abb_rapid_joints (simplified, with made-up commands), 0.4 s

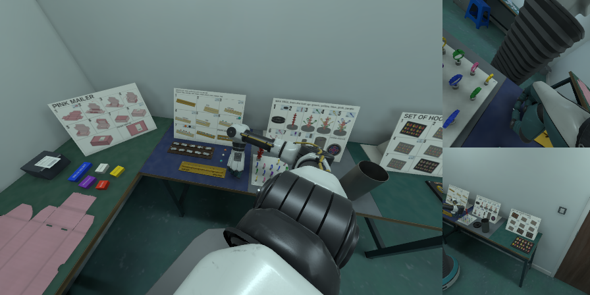R joints -8 60 97 93 -101 -113, 255 -434 13, 0 0 -100, -52 86 0, 0, tips 17 38 107, 19 53 108, 7 44 67, -10 42 60, -21 41 54. Torso joints 412. Base. Head -48 47. Camera 46 -66 664, 45 -51 -74, -75 -66 0
MoveAbsJ [-8.0,59.8,97.2,92.6,-100.7,-113.0], v10, fine, tool0;
g_MoveTo 0.0;
Set_thumb [17.3,37.6,106.7];
Set_index [18.9,52.8,108.2];
Set_middle [6.8,43.6,66.9];
Set_ring [-10.3,41.6,60.1];
Set_little [-21.4,40.6,54.4];
Set_torso [411.7];
Set_base [0.0,0.0,0.0];
Set_head [-48.4,46.9];

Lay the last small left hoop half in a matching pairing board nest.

MoveAbsJ [-9.7,65.7,96.2,99.3,-95.7,-110.7], v80, fine, tool0;
g_MoveTo 0.2;
Set_thumb [17.6,40.7,105.3];
Set_index [19.9,49.2,105.9];
Set_middle [6.8,43.6,67.1];
Set_ring [-10.5,41.9,60.0];
Set_little [-20.6,40.3,53.8];
Set_base [0.0,0.1,0.0];
